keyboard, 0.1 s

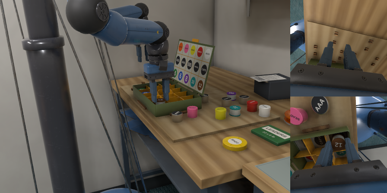R 34 306 926, 0 100 0, -95 0 -31, 34. L -22 240 1340, 0 100 0, 93 0 36, 29. Base. Camera 376, -2 31 95, 100 6 0

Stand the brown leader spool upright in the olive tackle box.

R> f4 x1
